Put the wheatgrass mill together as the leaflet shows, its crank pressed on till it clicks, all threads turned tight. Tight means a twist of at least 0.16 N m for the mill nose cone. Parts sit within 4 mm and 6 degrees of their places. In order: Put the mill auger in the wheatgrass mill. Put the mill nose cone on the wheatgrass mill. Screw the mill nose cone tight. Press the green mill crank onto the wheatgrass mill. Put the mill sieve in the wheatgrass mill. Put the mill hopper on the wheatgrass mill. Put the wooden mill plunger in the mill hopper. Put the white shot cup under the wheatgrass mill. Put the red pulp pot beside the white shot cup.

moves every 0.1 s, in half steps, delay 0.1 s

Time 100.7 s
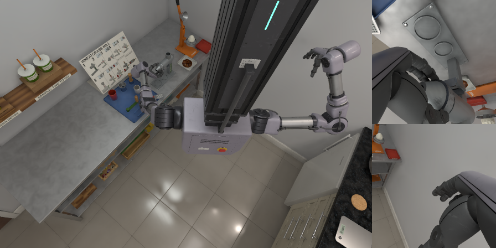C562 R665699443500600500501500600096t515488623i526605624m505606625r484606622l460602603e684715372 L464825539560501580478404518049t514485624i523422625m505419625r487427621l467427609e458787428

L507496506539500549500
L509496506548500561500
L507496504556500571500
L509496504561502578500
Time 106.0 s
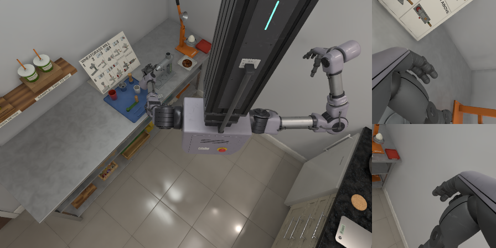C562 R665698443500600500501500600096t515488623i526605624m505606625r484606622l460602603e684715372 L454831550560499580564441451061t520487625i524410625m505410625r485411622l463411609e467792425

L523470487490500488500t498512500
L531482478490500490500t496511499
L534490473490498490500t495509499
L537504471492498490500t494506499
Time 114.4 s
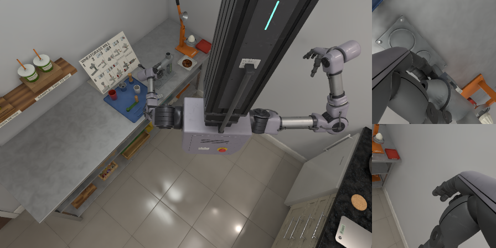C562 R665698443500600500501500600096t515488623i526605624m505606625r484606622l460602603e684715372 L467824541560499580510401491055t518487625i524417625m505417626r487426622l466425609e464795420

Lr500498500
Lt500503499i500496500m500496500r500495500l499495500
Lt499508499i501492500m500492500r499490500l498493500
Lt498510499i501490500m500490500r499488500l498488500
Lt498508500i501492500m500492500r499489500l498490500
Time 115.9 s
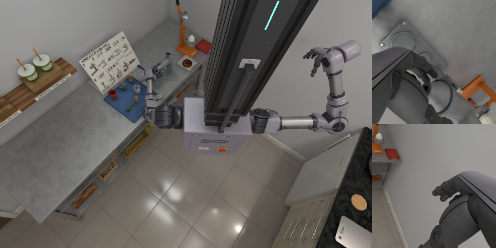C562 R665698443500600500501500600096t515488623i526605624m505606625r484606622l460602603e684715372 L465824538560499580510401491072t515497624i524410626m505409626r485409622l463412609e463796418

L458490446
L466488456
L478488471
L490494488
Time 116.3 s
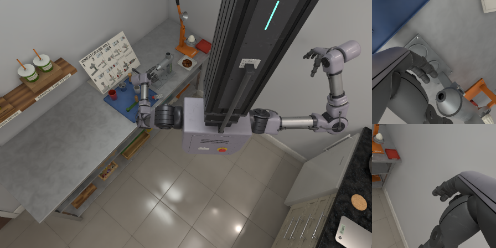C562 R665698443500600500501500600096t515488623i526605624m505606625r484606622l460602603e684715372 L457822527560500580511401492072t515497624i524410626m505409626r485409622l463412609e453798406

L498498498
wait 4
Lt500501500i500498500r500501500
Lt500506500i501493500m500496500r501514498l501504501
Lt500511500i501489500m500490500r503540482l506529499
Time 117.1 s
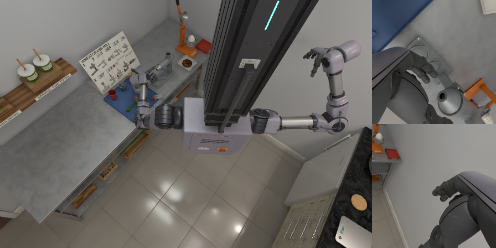C562 R665698443500600500501500600096t515488623i526605624m505606625r484606622l460602603e684715372 L456822527560499580510401491074t515497624i525408626m505409626r485410622l463412609e452798406

Lt500513499i501489499m500487500r503547457l510548479
Li501493499m500489500r502530452l508541453
Lt500504499r500510469l503516457
Ll500501476
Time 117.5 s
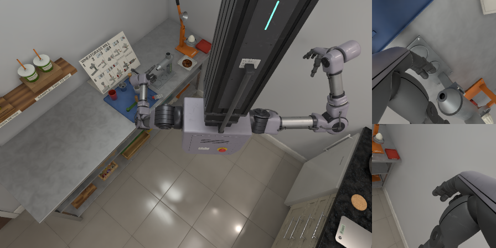C562 R665698443500600500501500600096t515488623i526605624m505606625r484606622l460602603e684715372 L456822527560499580510401491096t515511623i526395625m505396626r489459580l474463586e452798406

Lr500500495
L498500498500502502500t500499500i500502500m500501499l500500496
L485506483499508512500t500496501i500505500m500505499
L467514462500514529500t500493501i499507500m500508500
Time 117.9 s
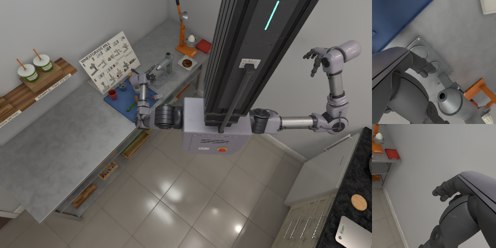C562 R665698443500600500501500600096t515488623i526605624m505606625r484606622l460602603e684715372 L456822527561500579512401491096t515511623i526398626m505395625r489460567l473463560e451797405

L449522440499522545500t500491501i499508499m500510500
L440526426499530555500t500490500i499509500m500510500
L433528418499534561500t500489500i499509500m500510500
L432528416499534563500t500489500i499510500m500510500
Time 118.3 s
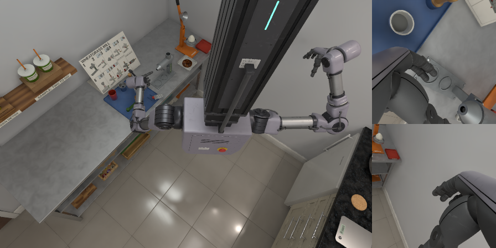C562 R665698443500600500501500600096t515488623i526605624m505606625r484606622l460602603e684715372 L448827516569518570537408488079t515501624i525408625m505406625r489460567l473463560e444796398

L434528416499534563500t500489500i499510500m500511500
L434530415499534563500t500489500i499510500m500511500
L434530415499534563500t500490500i500505500m500507500
L436530415499534563500t500497500i500505500m500505500
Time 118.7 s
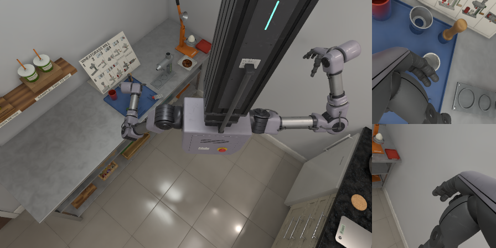C562 R665698443500600500501500600096t515488623i526605624m505606625r484606622l460602603e684715372 L434834498568551553569432476052t515487624i523421625m505419625r489460567l473463560e435793384

L438530415501534564500t500497500m500504500
L439532413500534566500t500497500m500502500r500500499
L440532416499534563500t501485497i499507499m500507498r500500497l500499498
L445530423500530559500t500499500i500501500m500501500r500499500l500499500
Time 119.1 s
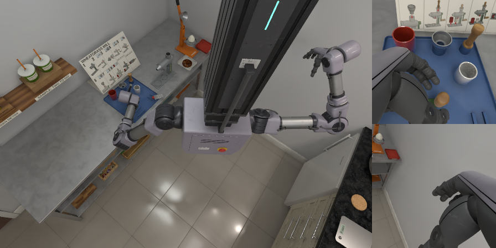C562 R665698443500600500501500600096t515488623i526605624m505606625r484606622l460602603e684715372 L420841479549579538584468457041t515482624i523425625m505425625r489460566l473463560e427786368

L453526435500526549500i500498500r500500501
L468522450501520535500m500497501l500500501
L481512474500510520500
hold
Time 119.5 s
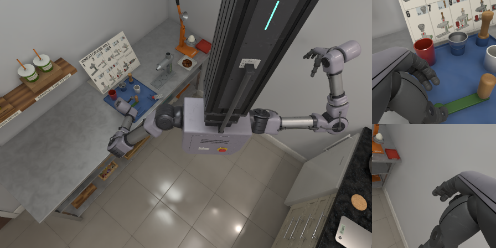C562 R665698443500600500501500600096t515488623i526605624m505606625r484606622l460602603e684715372 L409847466525592530581497441039t515480624i523426625m505426625r489460566l473462560e424781357

hold
L500500500
L500502500
L502516500
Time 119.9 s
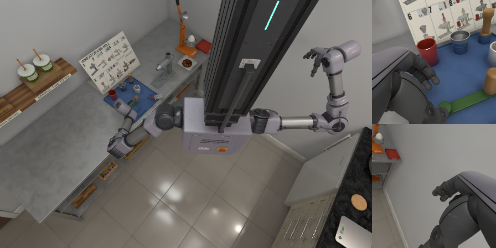C562 R665698443500600500501500600096t515488623i526605624m505606625r484606622l460602603e684715372 L408848464522593530580500440040t515480624i523425625m505426625r489460566l473462560e424781356

L503534503
L505548503500500498500
L505550505
L505544505
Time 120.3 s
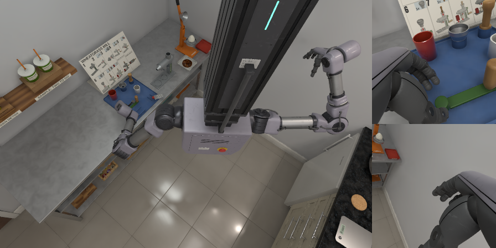C562 R665698443500600500501500600096t515488623i526605624m505606625r484606622l460602603e684715372 L409856465523592530580499440040t515480624i523425625m505426625r489460566l473462560e431788357

L505536503
L503522503
hold
hold
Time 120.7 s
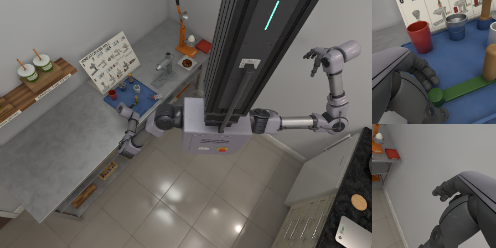C562 R665698443501600500501500600096t515488623i526605624m505606625r484606622l460602603e684715372 L410861465523593530580500440040t515480624i523425625m505426625r489460566l473462560e436792359

hold
hold
R500502502
R498506510500498500500
R496516520498494498500e500504508
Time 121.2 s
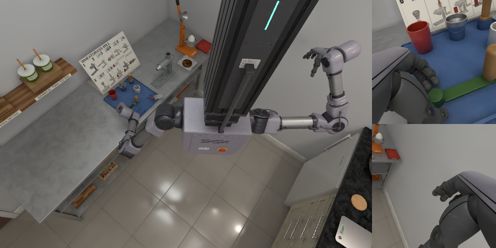C562 R665699443500600500501500600096t515488623i526605624m505606625r484606622l460602603e684715372 L410861465523593530580500440040t515480624i523425625m505426625r489460566l473462560e436792359

R496526530497492497500e501504513
R494534540497490497500e500508518
R491546551497488497500e500516527
R488558559497484495500e502520531
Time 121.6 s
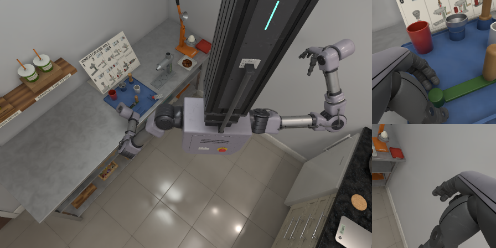C562 R664704450502600498495502600096t515488623i526605624m505606625r484606622l460602603e685716375 L410861465523593530580500440040t515480624i523425625m505426625r489460566l473462560e436792359

R484570564497482495500e501526533
R482584568495480497500e499532535
R479598569495478497500e499540535
R478612567495476497500e498548530
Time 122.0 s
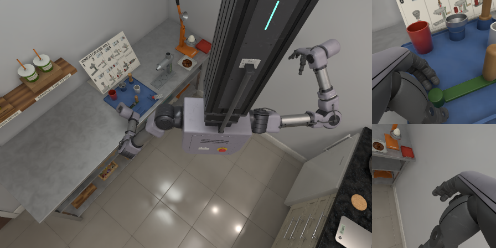C562 R660722464506600494480507598096t515488623i526605624m505606625r484606622l460602603e685723383 L410861465523593530580500440040t515480624i523425625m505426625r489460566l473462560e436792359

R475626562497474497500e497556526
R470638553497474497500e494562519
R468648544496474499500
R467656532498474500500
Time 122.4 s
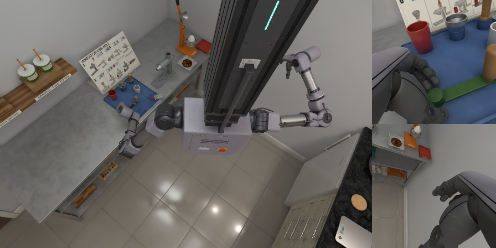C562 R655750475509599492462511592096t515488623i526605624m505606625r484606622l460602603e683737388 L410861465523593530580500440040t515480624i523425625m505426625r489460566l473462560e436792359

R465668519498476500500
R470674506500484498500
R473682494
R478680479503502497500
